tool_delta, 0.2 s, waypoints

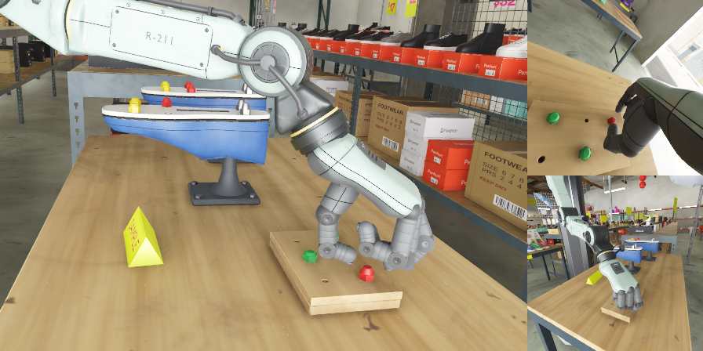R 140 261 514, 0 100 0, 97 0 -25, 16, tips 22 32 129, 23 81 130, 8 52 90, -14 48 79. Base. Camera 297, 2 29 96, 100 -6 0

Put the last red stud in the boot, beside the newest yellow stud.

R500500511500500500501m500500500r500500499 B500500500
